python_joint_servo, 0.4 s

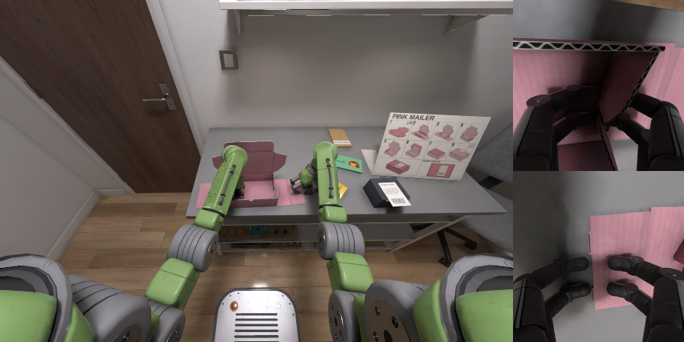R joints 7 4 59 40 58 -132 -49, 556 -212 0, -1 17 -99, -5 98 17, 20, tips 19 -18 130, 18 18 131, -18 18 130, -18 -18 131. L joints -15 -1 68 34 37 -129 -28, 537 116 1, 1 15 -99, -5 99 15, 0, tips 18 12 129, 18 -5 128, -18 -9 130, -18 9 130. Torso joints 641. Base. Head 0 50. Camera 106 -1 684, 64 0 -77, 0 -100 0
right.servo_j([0.117, 0.065, 1.029, 0.705, 1.014, -2.299, -0.853])
right.gripper.move(0.020)
right.move_thumb(0.019, -0.018, 0.130)
right.move_index(0.018, 0.018, 0.131)
right.move_middle(-0.018, 0.018, 0.130)
right.move_ring(-0.018, -0.018, 0.131)
left.servo_j([-0.257, -0.024, 1.187, 0.601, 0.653, -2.250, -0.484])
left.gripper.move(0.000)
left.move_thumb(0.018, 0.012, 0.129)
left.move_index(0.018, -0.005, 0.128)
left.move_middle(-0.018, -0.009, 0.130)
left.move_ring(-0.018, 0.009, 0.130)
torso.move(0.641)
base.move(0.000, 0.000, 0.000)
head.move(-0.001, 0.872)

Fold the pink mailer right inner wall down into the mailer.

right.servo_j([0.093, 0.060, 1.048, 0.697, 1.020, -2.306, -0.822])
right.move_thumb(0.019, -0.017, 0.131)
right.move_middle(-0.018, 0.017, 0.130)
right.move_ring(-0.018, -0.017, 0.131)
left.servo_j([-0.257, -0.008, 1.150, 0.592, 0.636, -2.226, -0.499])
left.move_thumb(0.019, -0.006, 0.118)
left.move_index(0.018, 0.017, 0.112)
left.move_middle(-0.018, 0.014, 0.112)
left.move_ring(-0.018, -0.016, 0.111)
